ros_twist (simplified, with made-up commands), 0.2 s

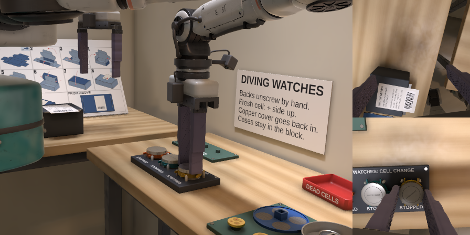R 380 -206 42, 1 -1 -100, -50 -87 0, 44. L 526 234 180, 0 0 -100, 0 -100 0, 128. Base. Camera -191 -619 277, 77 61 -20, 62 -78 3

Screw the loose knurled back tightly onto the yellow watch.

right_twist: {linear: {x: 0.000, y: 0.000, z: 0.000}, angular: {x: 0.01, y: -0.01, z: -1.97}}
right_gripper: {position: 0.034}
left_twist: {linear: {x: 0.000, y: 0.000, z: 0.000}, angular: {x: 0.00, y: 0.00, z: 0.00}}
left_gripper: {position: 0.128}
cmd_vel: {linear: {x: 0.000, y: 0.000}, angular: {z: 0.00}}
